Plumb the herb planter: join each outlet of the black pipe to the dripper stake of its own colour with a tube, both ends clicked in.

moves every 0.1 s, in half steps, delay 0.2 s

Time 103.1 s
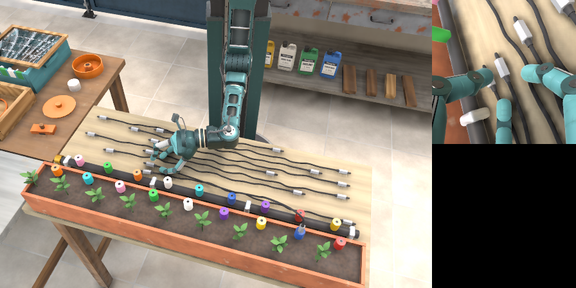C552 R457740425425565492565576507040t500477652i528516654m474515653e520696492

R530468508500486500500m504498500
R518482504i495497499
hold
hold
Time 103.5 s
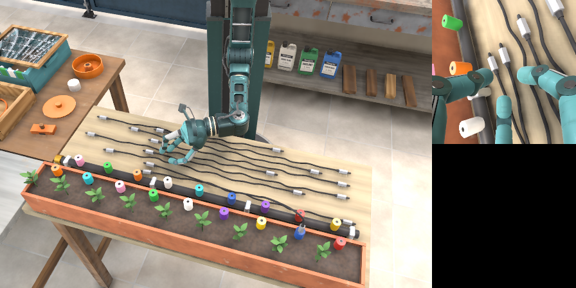C552 R465733427426565485564576514031t500477652i522512653m479512653e522697502

hold
hold
R469522488497520500500
R442542478497538500500
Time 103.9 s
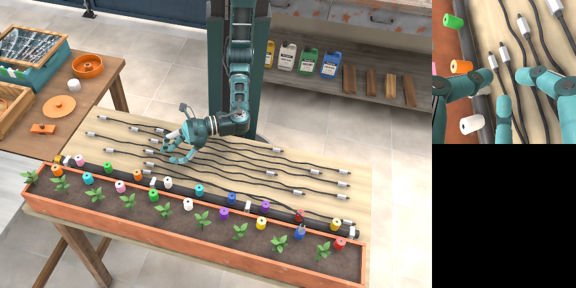C552 R465733427426565485564576514030t500477652i520512653m480512653e522697503

R439544480500530500500
R453538490
R467528499
R480516502
